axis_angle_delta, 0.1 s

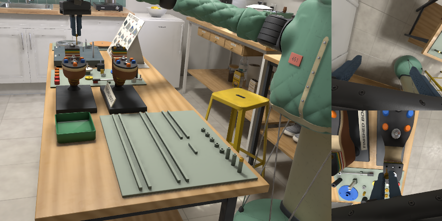R 857 -542 1069, 0 0 -100, 99 14 0, 10. L 564 562 1157, 0 0 -100, 0 -100 0, 110. Base. Camera 1142 788 1306, -44 -81 -39, -89 45 7

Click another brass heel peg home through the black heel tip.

right position: 0.0 0.0 -0.5; rotation: 0.25 -0.97 -0.01 0.4; gripper: 0.0
left position: 0.0 0.0 0.0
base: 0.0 0.0 0.0
